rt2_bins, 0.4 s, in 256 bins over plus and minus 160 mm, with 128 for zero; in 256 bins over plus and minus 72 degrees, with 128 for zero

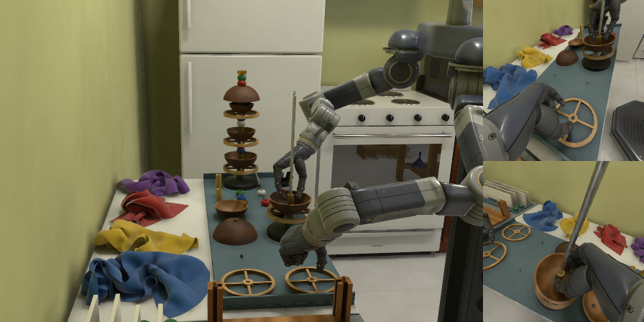R 469 51 122, -2 42 -91, 100 4 0, 12, tips 15 28 124, 15 67 125, 6 43 72, -10 41 64, -22 40 58. L 481 330 66, -30 -30 -91, -70 71 0, 22, tips 15 -21 124, 15 -72 125, 6 -43 74, -10 -40 66, -21 -39 59. Base. Camera 747 1347 601, -11 -95 -28, -99 11 1

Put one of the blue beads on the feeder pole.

0 127 106 149 128 128 126 183 128 120 128 128 135 128 128 128 129 128 127 129 129 128 129 128 128 128 128 128 128 197 128 128 128 128 128 128 128 128 128 128 128 128 128 128 128 128 128 128
